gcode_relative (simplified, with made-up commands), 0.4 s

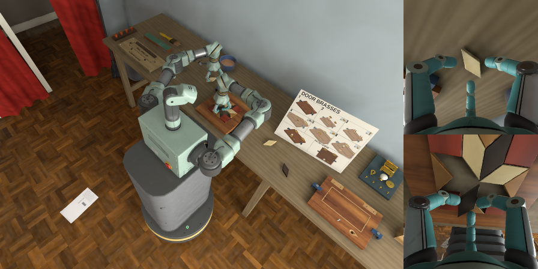R 450 78 864, 1 0 -100, -39 -92 -1, 30, tips 0 -29 133, 17 10 132, -17 10 132. L 635 324 848, 0 0 -100, 32 95 0, 57, tips 0 37 139, 32 -18 138, -32 -18 138. Base. Camera -337 -496 1995, 42 38 -83, 71 -70 4

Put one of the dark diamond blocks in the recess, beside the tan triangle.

T1 G91 G1 X2.7 Y-1.6 Z-6.8 A0.9 B0.7 C2.3 S14.5
T2 G91 G1 X0.0 Y0.0 Z0.0 A0.0 B0.0 C0.0 S57.7
